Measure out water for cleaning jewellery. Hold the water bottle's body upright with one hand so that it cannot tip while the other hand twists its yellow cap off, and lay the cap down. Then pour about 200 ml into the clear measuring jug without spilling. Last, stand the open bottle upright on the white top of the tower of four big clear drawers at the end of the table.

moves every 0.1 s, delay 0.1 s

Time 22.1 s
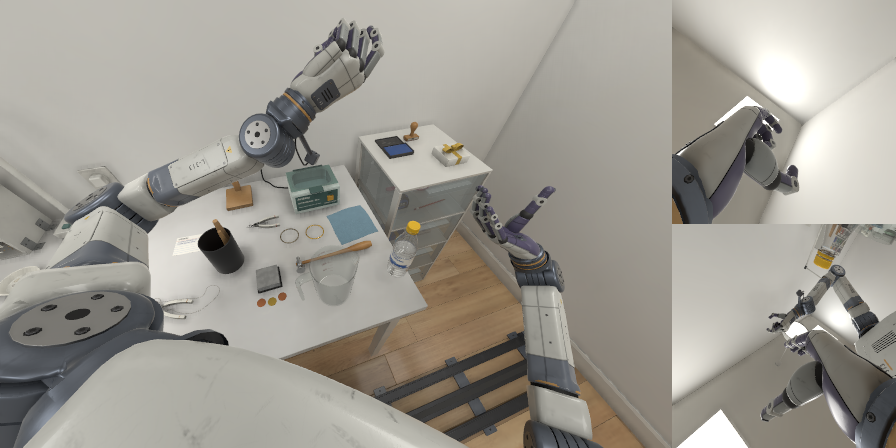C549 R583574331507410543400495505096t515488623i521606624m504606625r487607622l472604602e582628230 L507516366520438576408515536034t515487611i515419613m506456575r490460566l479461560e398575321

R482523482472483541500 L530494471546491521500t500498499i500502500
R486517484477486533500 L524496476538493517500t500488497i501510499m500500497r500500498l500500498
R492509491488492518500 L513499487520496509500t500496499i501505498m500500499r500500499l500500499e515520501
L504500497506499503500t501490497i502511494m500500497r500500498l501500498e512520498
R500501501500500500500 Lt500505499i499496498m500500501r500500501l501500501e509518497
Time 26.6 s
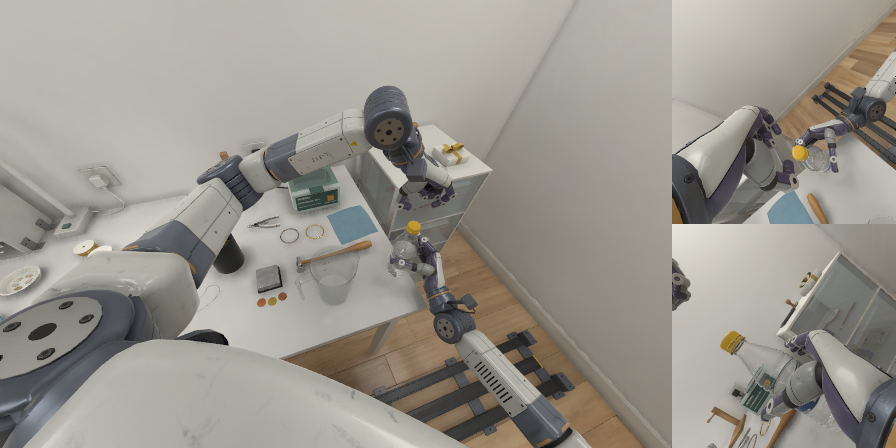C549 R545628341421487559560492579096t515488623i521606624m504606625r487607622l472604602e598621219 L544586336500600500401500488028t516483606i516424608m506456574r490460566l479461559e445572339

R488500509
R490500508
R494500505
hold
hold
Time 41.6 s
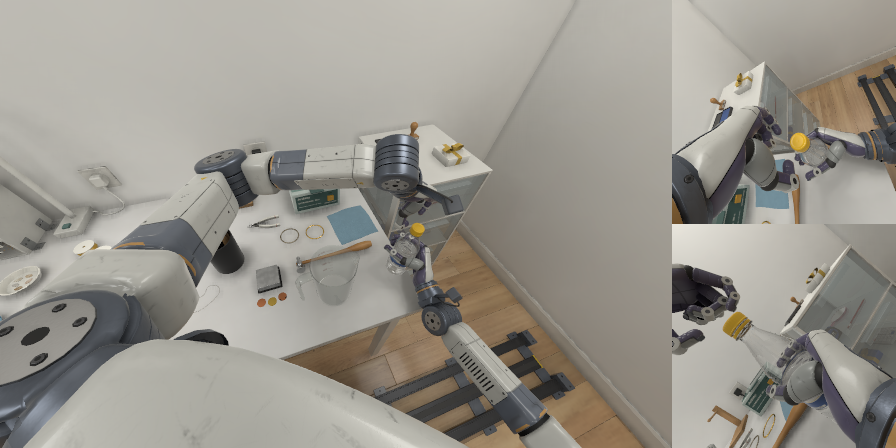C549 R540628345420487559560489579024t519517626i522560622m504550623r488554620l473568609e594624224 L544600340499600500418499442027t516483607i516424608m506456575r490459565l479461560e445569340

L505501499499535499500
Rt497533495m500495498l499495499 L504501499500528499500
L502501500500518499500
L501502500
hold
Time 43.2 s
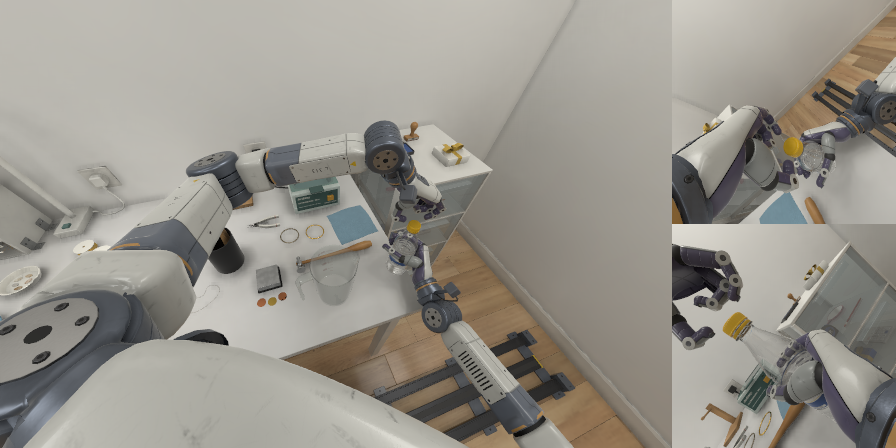C549 R538628346420493559560492580025t517516626i522561623m504551623r488554620l473567609e591626223 L546602342500600500401500488027t516483607i516424608m506456575r490459566l479461560e441570340

R500503502 L500503503
L500502501
Rt496533494
R500502500499500500500
hold
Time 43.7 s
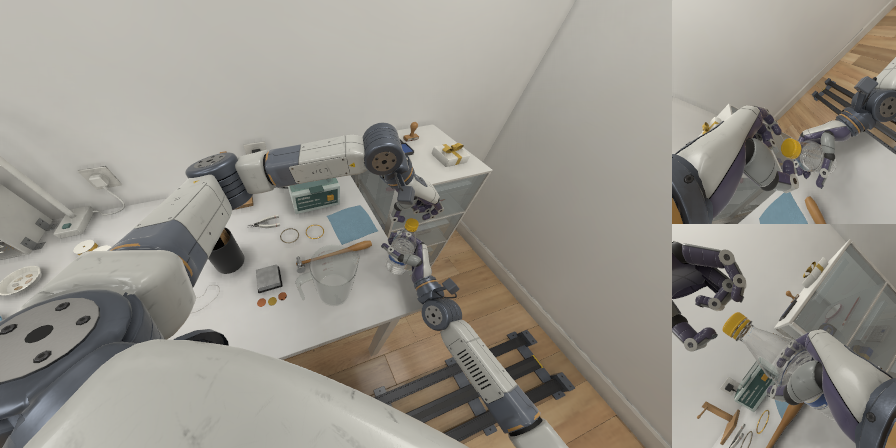C548 R538629347420495560560493580024t517516626i522561623m504551623r488554620l473567609e589627223 L546603342500600500401500488027t516483607i516424608m506456575r490459566l479461560e441570340

hold
hold
L500506500
L500511500t501494500i501505500
L500509500
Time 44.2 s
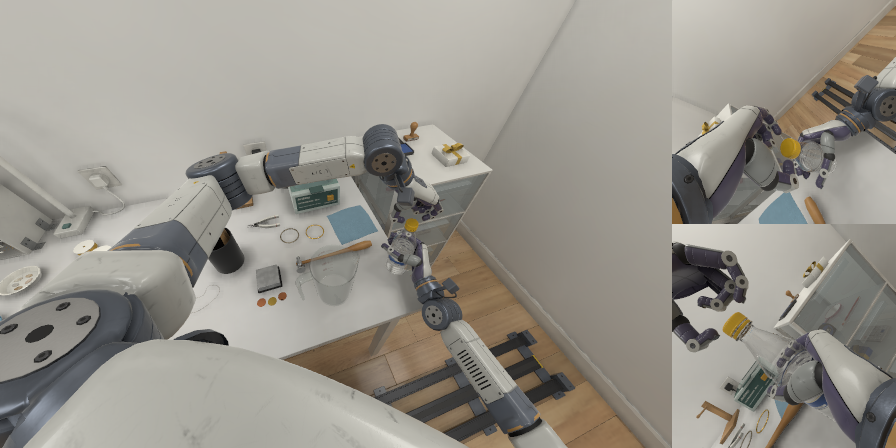C548 R538629347420495560560493580024t517517626i522560623m504551623r488554620l473568609e589627223 L545604342500600500401500488027t516482607i516424608m506456575r490459566l479461560e440571340

Li500505500
L500501500i500505500
Li500505500
Rt496533494m501497499 Lt500498500i501505500
Lt500497500i500500499
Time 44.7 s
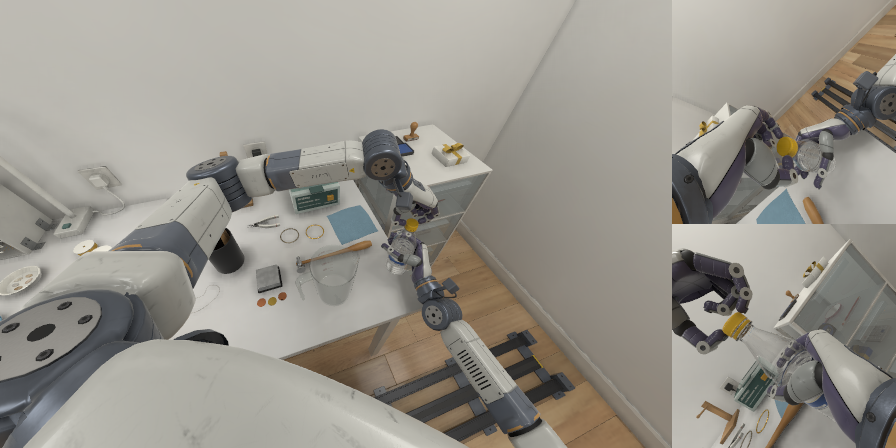C548 R538629347420495560560493580024t517517626i522560623m504551624r488554620l473568609e589627223 L545606342500600500401500488017t517476607i517433608m506456575r490459566l479461560e440572339

Lt500496498i501506497m500500499
Lt501484493i503517491m500500497r500500498l500499498
Lt503473487i506526484r500500497l501500497
Lt504470484i507528481m500500497l501500497
L500503500t504469483i507529480m500500497r500500497l501500497
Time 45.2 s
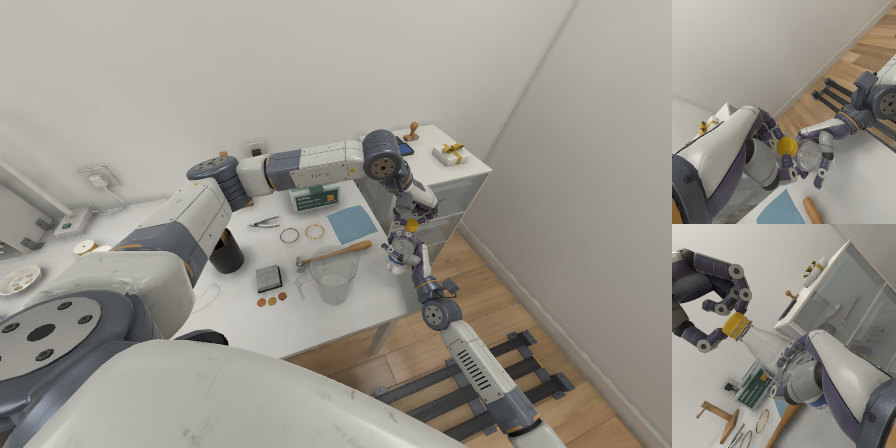C548 R538629347420495560560493580025t517517626i522560623m505551624r488554620l473568609e588627222 L545606342500600500401500488015t517475606i517434607m506456572r490459563l479461557e440572339

L500506500m500500497r500500497
L500509501m500500497l500500498
L501511501m500500497r500500497l500500498
L501512501
R500502501 Lm500500497r499499497l500499498
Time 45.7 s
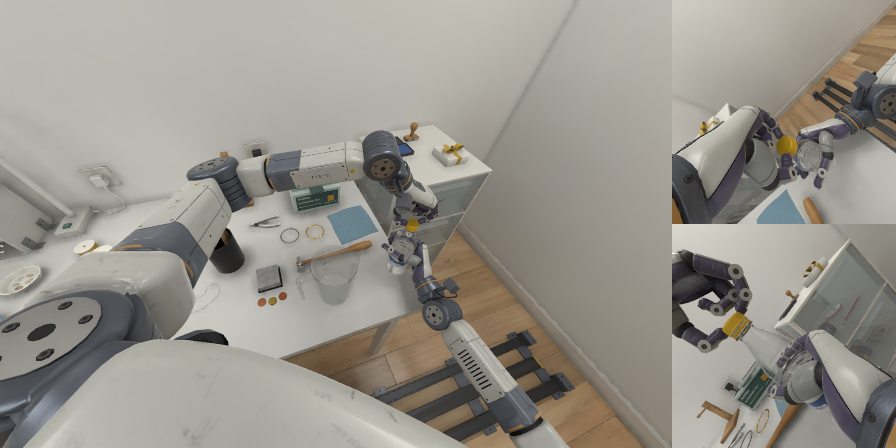C548 R539629347420495559560493580024t517517626i522561623m505551624r488554620l473568609e590627223 L546606342501600500401501488014t517474606i517432607m506456567r491460559l479461554e440572340

R500502501
hold
Lm500499498r500499499l500499499
L500511501499499501500
L500511500499497501500
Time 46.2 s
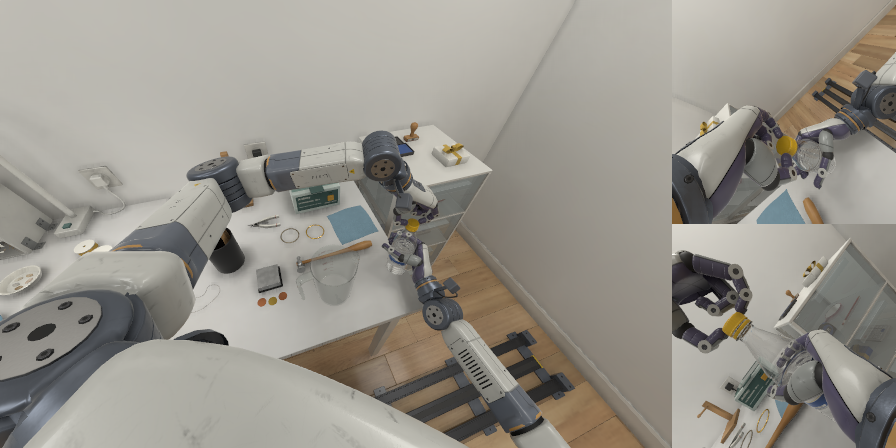C548 R539629347420495559559494580025t517517626i522561623m505551624r488554620l473568609e590626223 L546606343501600500401501488014t517473606i517432607m506456564r490458557l478459552e441572340

L501511500500494501500r500499499l500499499
L501511500500493501500
L500511500499494501500
L500511500499494501500
Rt495533494i498484495m500497499 L500511500499493501500
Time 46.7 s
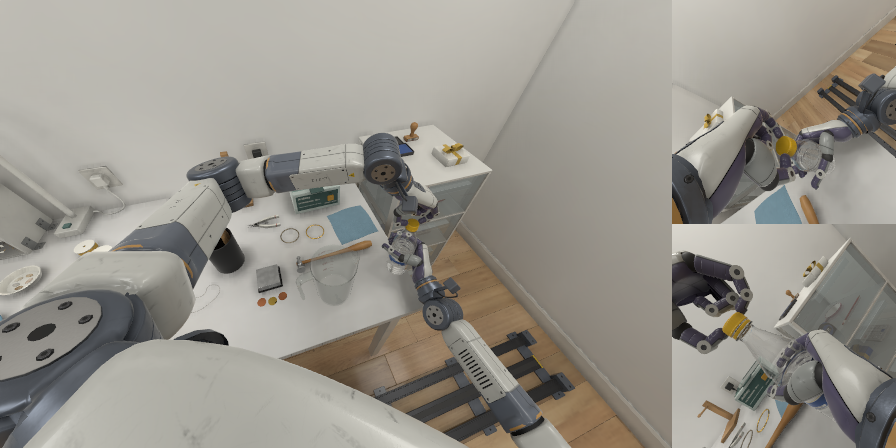C548 R539629347419495559559494580025t517517626i522561623m505551624r488554620l473568609e590626223 L546606342501600500402501479014t515473606i517432607m506455563r490457556l478458551e440572340

L501511500500493501500
L501511501500494501500
L500511501499494501500
L500511501499493501500
L500511501499492501500
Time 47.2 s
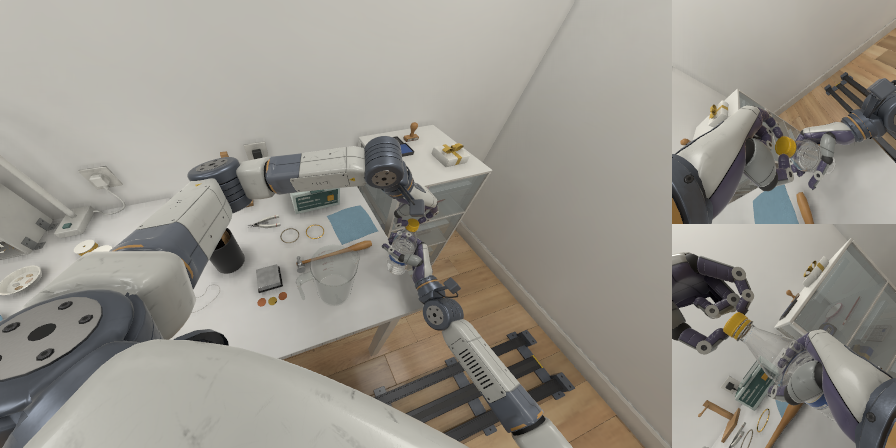C548 R539629347419495559559493580025t516517626i520561623m504552624r488554620l472568609e591626224 L546606342501600500405501468014t512473605i517432607m506455563r490457556l478458551e441572340

L501511501499493501500
L501511501500493501500
L500511501500492501500
L500511501499492501500
L500511501499492501500
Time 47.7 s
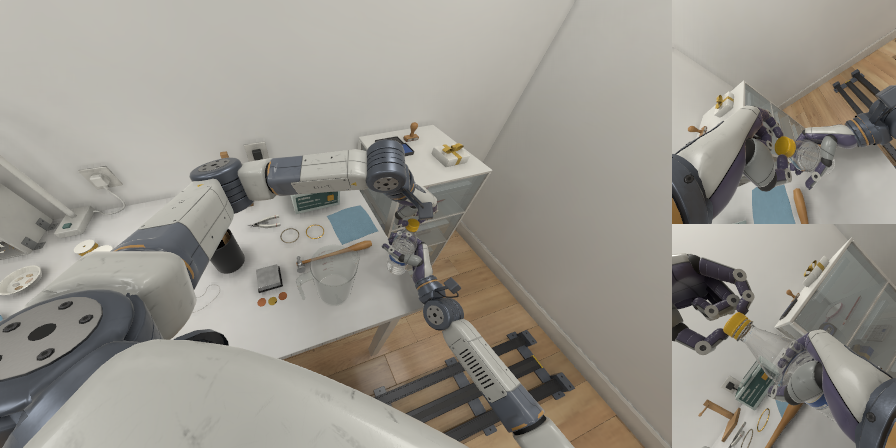C548 R539629347419495559559493581025t516517626i520561623m504552624r488554620l472568609e591626224 L546606342501600500409501458014t510472605i518431607m506455563r490457556l478458551e442573340

L501511501499493501500
L501511501500493501500
L500511501500492501500
L500511501500492501500
L501511501499492501500
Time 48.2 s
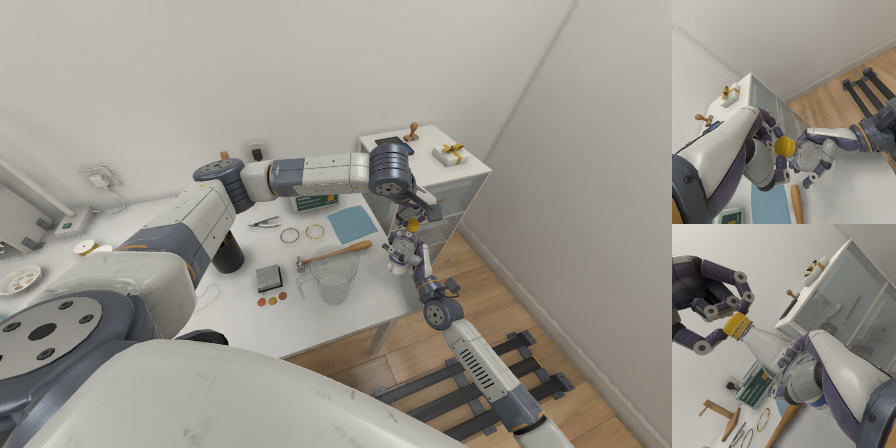C548 R539629347419495558559493581025t516517626i520561623m504552624r488554620l472568609e591626224 L546606342501600501414501448014t508472605i518432607m506455563r490457556l478458551e443573340

L501511501499492501500
L501511501499492501500
L501511501499492501500
L501511501499492501500
L500511501500492501500
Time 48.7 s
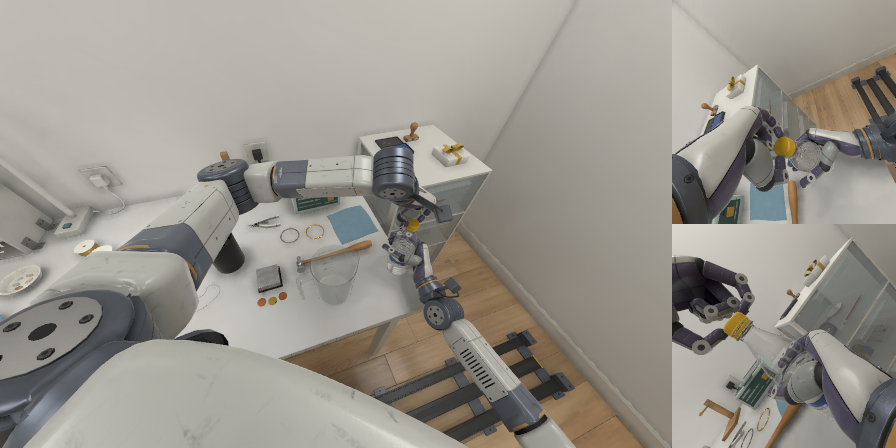C548 R539629347419495558558493581025t516517626i520561623m504552624r488554620l472568609e592625224 L546606341501600500420501440013t507472605i518432607m506455563r490457556l478458551e445573340

Rr501497500 L501511501500492501500
L501511501
L501511501499496500500
Lt514472485
hold
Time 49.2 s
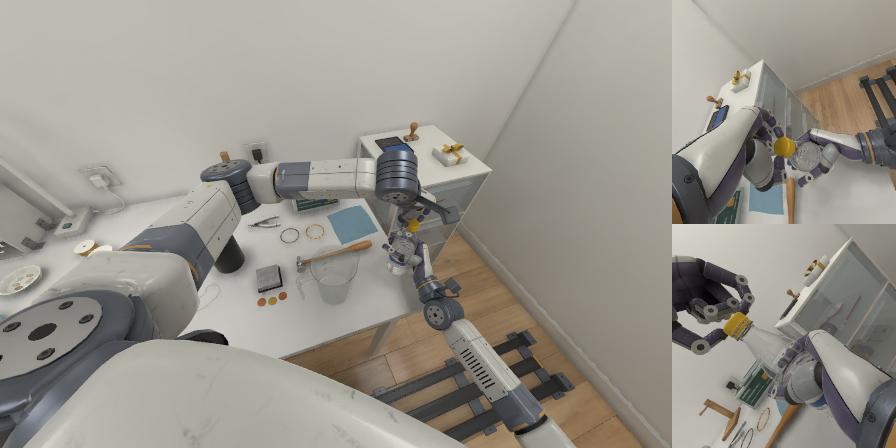C548 R539629347419495558558493581025t516517626i520561623m504552624r488555622l472568609e592625224 L546606341501600501424501435013t505471605i519432607m506455563r490457556l478458551e446573340

hold
L501511501499496501500
L501511501499493501500
L501511501499492501500
L501511501500492501500
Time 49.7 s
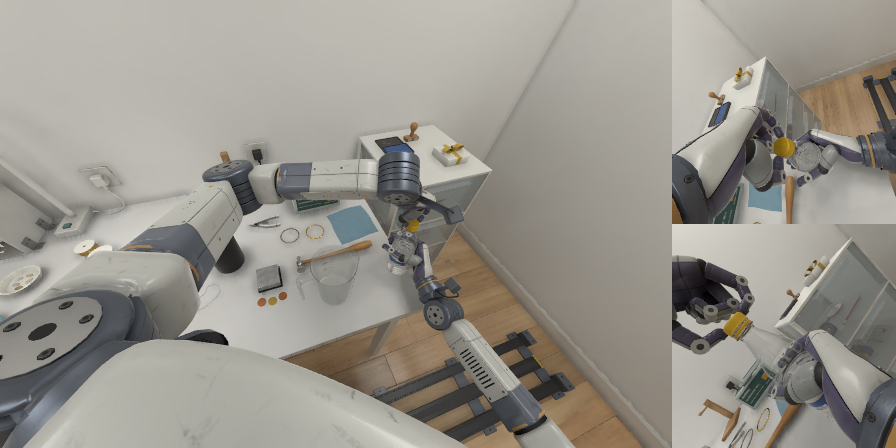C548 R539629347419495558559493581025t516517626i520561623m504552624r488555622l472568609e591626224 L546606341501600500428501431013t504471605i519432607m506455563r490457556l478458551e447574340

L501511501500492501500
L501511501499492501500
L501511501499493501500
L501511501499493500500
L501511501499492500500
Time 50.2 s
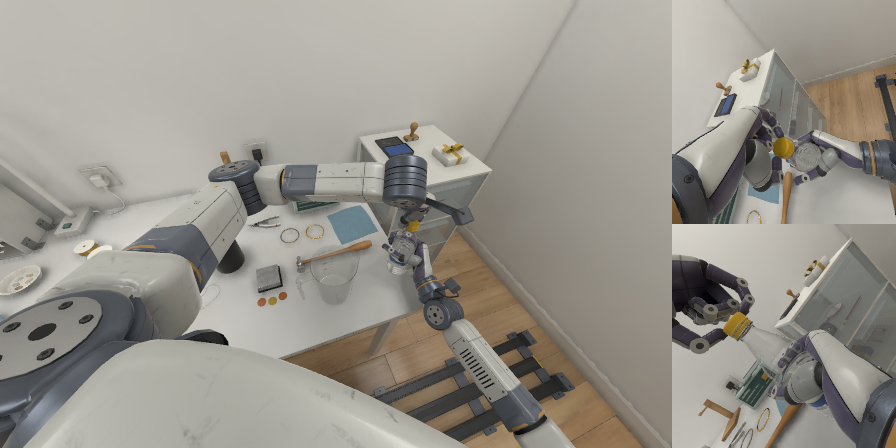C548 R539629347419495558559493581025t516517626i520561623m504552624r488555622l472568609e591626224 L547606341501600501436501423012t501470604i519432607m506455563r490457556l478458551e450574340

L501511501499492501500
hold
hold
hold
L501511501499495500500
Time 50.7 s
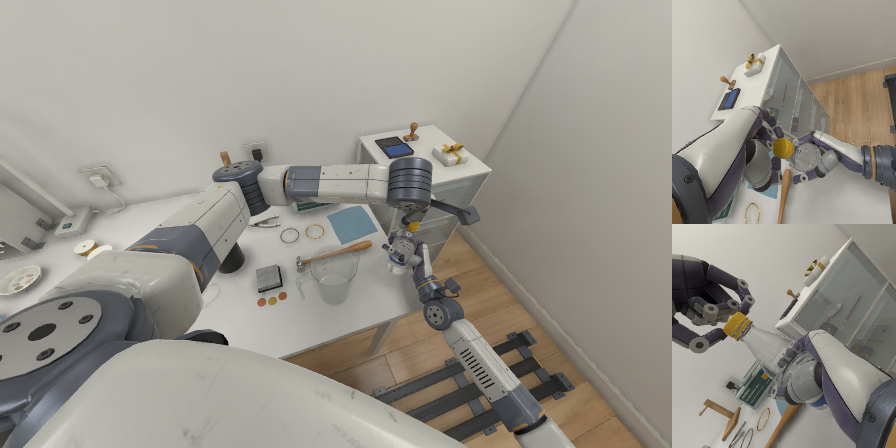C548 R539629347419495558558493581025t516517626i520561623m504552624r488555622l472568609e591625224 L547606341500600501440501420011t500470604i519432607m506455563r490457556l478458551e451574340

L501511501499493500500
L501511501499492500500
Rt498533493i500484495m500498499r500495498 L501511501499492500500e506509497
L501511501499492501500
L501511501499492501500
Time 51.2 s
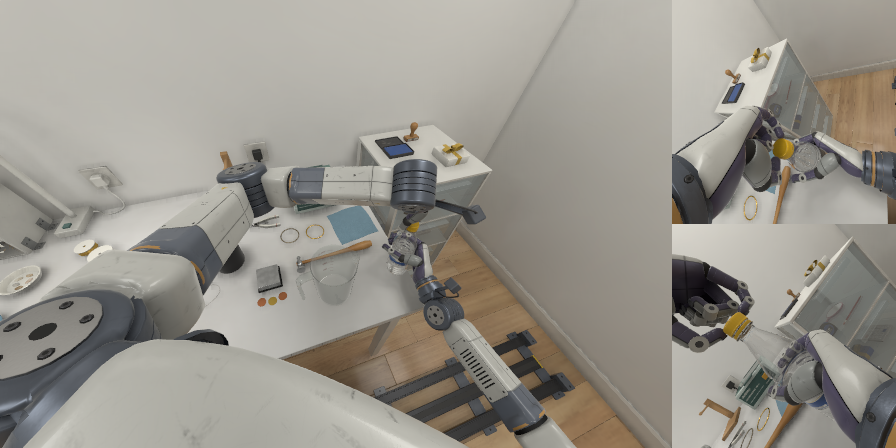C548 R539628347419495558558493581024t516518626i520561623m504552624r488555621l472568609e592625224 L547606341501600500447501415011t499470604i520433607m506455563r490457556l478458551e453575339

L501511501500492500500
L501511501500491500500
L501511500500491500500
L501511500499492500500e505500499
L501511500499494500500e503499500
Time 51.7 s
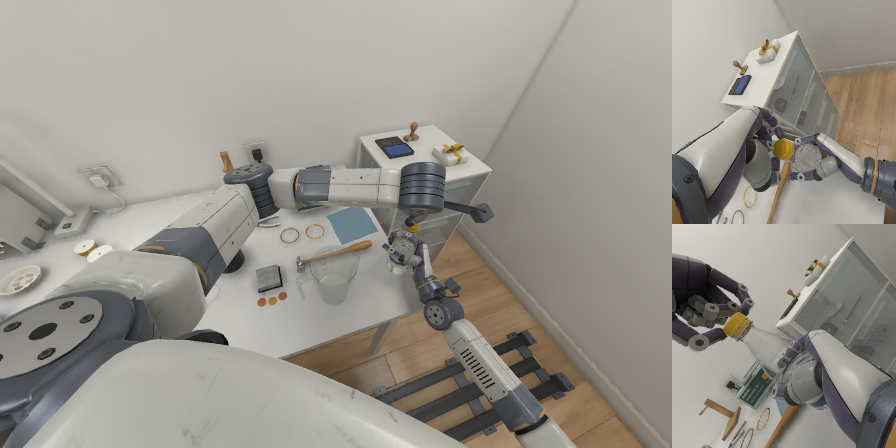C548 R539628347419495558558493581023t516518626i520561623m504552624r488555621l472568609e592625224 L547606341500600501457501410010t498470604i520434606m506455563r490457556l478458551e456575339

hold
hold
hold
L501511500500495500500
L501511500500493500500e504499500
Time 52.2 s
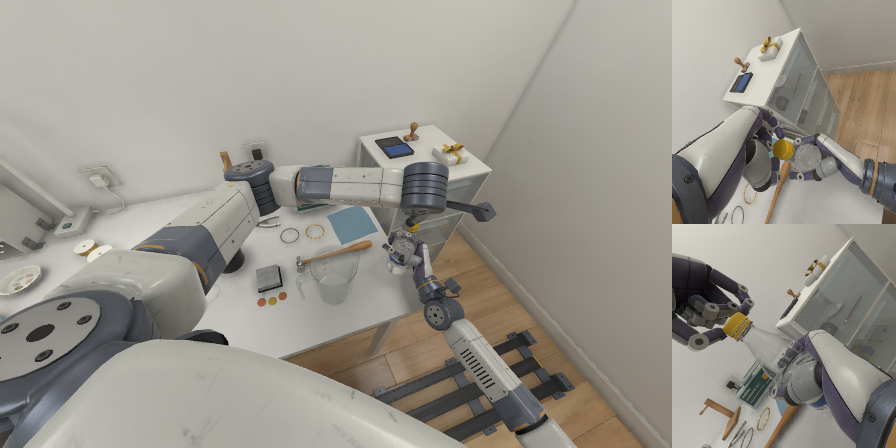C548 R539628347419495558558493581023t516518626i520561623m504552624r488554621l472568609e592625224 L547606341500600500459500409010t497470605i520434607m506455563r490457556l478458551e457573339

L501511500500492499500e503495501
L501511500499491499500e506495500
L501511500499491500500e506497500
L501511500500491500500e506497500
L502511500500491500500e507497500
